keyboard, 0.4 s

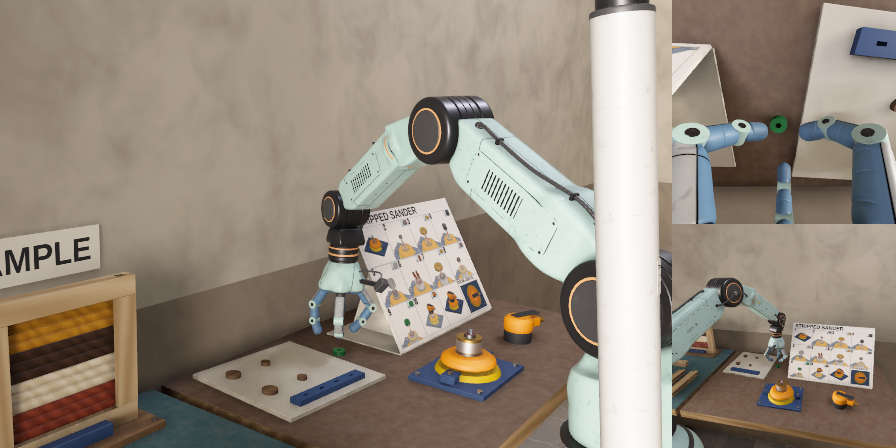R 24 467 1332, 0 100 -1, -91 -1 -42, 57, tips 0 -28 133, 23 13 133, -47 27 147. Base. Camera 1365, 1 18 98, 100 -3 0

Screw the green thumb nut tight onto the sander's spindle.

> a3 f12 w8 q13 l1 x5 thumb 0 -8 4 index 0 1 0 middle 4 -2 0
